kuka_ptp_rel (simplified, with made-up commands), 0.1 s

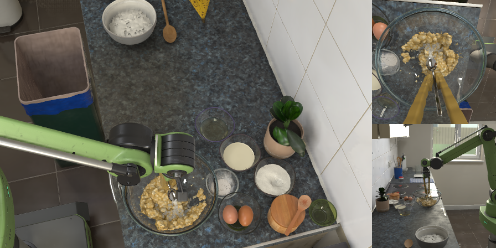R joints 14 14 120 9 95 -118, 641 -111 130, -5 17 -98, -97 -25 1, 4. Torso joints 219. Camera 559 -555 1241, 13 47 -87, 97 -24 2

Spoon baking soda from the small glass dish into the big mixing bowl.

PTP_REL {A1 1.06, A2 0.93, A3 0.12, A4 2.23, A5 1.62, A6 -0.50}
GRIP(0.0)
